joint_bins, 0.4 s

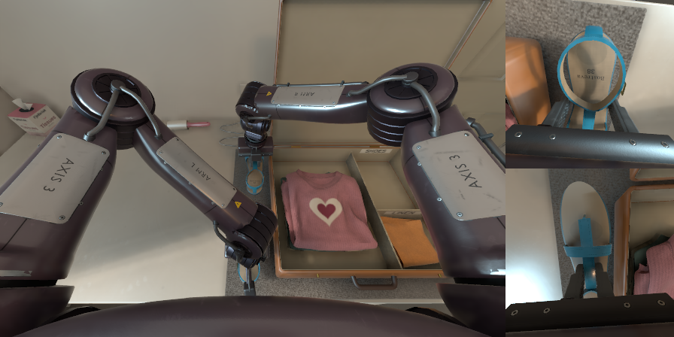R joints 100 2 -118 67 -65 14 -26, 577 -7 151, 10 1 -99, 5 -100 0, 16. L joints 99 -1 -124 123 -63 -22 30, 297 14 81, 24 0 -97, 0 100 0, 58. Torso joints 764. Base. Head 0 52. Camera 132 0 688, 62 0 -79, 0 -100 0

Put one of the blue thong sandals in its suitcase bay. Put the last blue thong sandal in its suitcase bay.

134 136 133 144 124 125 133 25 146 138 141 146 120 142 135 119 129 128 128 128 128 128
